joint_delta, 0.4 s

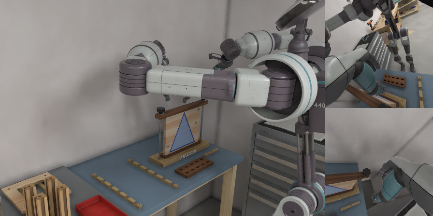R joints 116 59 -103 131 62 -99 112, 564 -259 397, 0 1 -100, 74 -67 0, 63, tips 21 17 153, 30 99 155, 5 100 154. L joints 101 39 -89 97 128 -88 -86, 567 79 393, 1 -1 -100, 80 60 0, 62, tips 21 -17 153, 30 -99 155, 6 -99 155. Torso joints 556. Base. Camera -468 1262 894, 65 -68 -33, -72 -70 3

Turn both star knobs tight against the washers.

done
